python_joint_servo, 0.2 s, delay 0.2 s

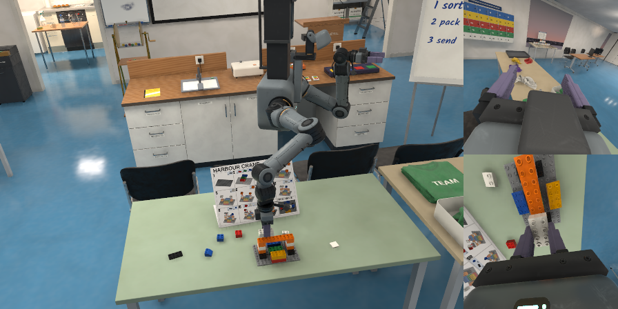R joints 108 48 99 90 67 12 -71, 78 -740 900, 0 0 -100, 36 -93 0, 30. L joints 57 2 -18 132 4 -96 13, 518 127 1421, 99 -15 2, -16 -99 3, 94. Torso joints 386. Base. Camera 351 -1975 2014, -27 82 -50, 96 28 -6
right.servo_j([1.884, 0.846, 1.731, 1.577, 1.176, 0.201, -1.246])
right.gripper.move(0.030)
left.servo_j([0.992, 0.037, -0.308, 2.301, 0.078, -1.678, 0.226])
left.gripper.move(0.094)
torso.move(0.386)
base.move(0.000, 0.000, 0.000)

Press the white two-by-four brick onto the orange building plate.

right.servo_j([1.863, 0.870, 1.770, 1.566, 1.149, 0.186, -1.289])
right.gripper.move(0.000)
left.servo_j([0.993, 0.038, -0.308, 2.301, 0.077, -1.679, 0.227])
